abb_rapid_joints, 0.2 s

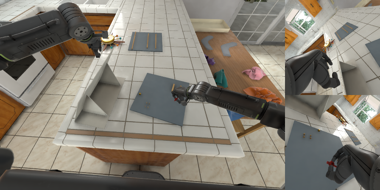R joints 62 50 -89 98 50 -38 30, 537 -167 92, 0 0 -100, 84 54 0, 4, tips 15 26 90, 16 49 91, 5 37 55, -8 34 50, -17 32 45. L joints 96 51 -89 101 63 -76 62, 593 231 345, 0 0 -100, -99 -16 0, 14, tips 14 -21 90, 14 -58 92, 5 -37 62, -8 -33 55, -18 -33 50. Torso joints 933. Base. Head 4 53. Camera 129 5 674, 59 4 -80, 6 -100 0
T_ROB_R: MoveAbsJ [62.0,50.0,-89.4,97.6,50.4,-37.6,29.6], vmax, fine, tool0;
T_ROB_R: g_MoveTo 4.4;
T_ROB_R: Set_thumb [14.6,25.8,90.0];
T_ROB_R: Set_index [15.5,49.1,91.3];
T_ROB_R: Set_middle [5.3,36.7,54.7];
T_ROB_R: Set_ring [-7.9,33.7,49.5];
T_ROB_R: Set_little [-17.1,32.4,45.4];
T_ROB_L: MoveAbsJ [96.3,51.2,-89.1,101.2,62.7,-76.4,61.9], vmax, fine, tool0;
T_ROB_L: g_MoveTo 13.9;
T_ROB_L: Set_thumb [14.1,-20.7,90.3];
T_ROB_L: Set_index [14.4,-57.7,91.8];
T_ROB_L: Set_middle [5.3,-36.5,62.4];
T_ROB_L: Set_ring [-8.1,-33.3,55.3];
T_ROB_L: Set_little [-18.0,-33.0,50.2];
Set_torso [932.5];
Set_base [0.0,0.0,0.0];
Set_head [3.6,53.4];

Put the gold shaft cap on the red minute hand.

T_ROB_R: MoveAbsJ [61.8,49.9,-89.3,97.6,50.1,-37.7,29.7], vmax, fine, tool0;
T_ROB_R: g_MoveTo 0.0;
T_ROB_R: Set_thumb [15.7,32.3,87.0];
T_ROB_R: Set_index [16.7,42.2,87.9];
T_ROB_R: Set_middle [5.3,36.7,54.6];
T_ROB_R: Set_ring [-8.0,33.8,49.2];
T_ROB_R: Set_little [-16.7,32.1,45.8];
T_ROB_L: MoveAbsJ [94.5,43.5,-98.6,99.8,56.0,-71.7,75.2], vmax, fine, tool0;
T_ROB_L: Set_thumb [14.6,-20.0,91.1];
T_ROB_L: Set_index [14.4,-57.8,91.0];
T_ROB_L: Set_middle [5.3,-36.6,62.4];
T_ROB_L: Set_ring [-8.1,-33.4,54.8];
T_ROB_L: Set_little [-17.8,-33.0,50.2];
Set_torso [933.4];
Set_base [-0.2,-0.1,0.0];
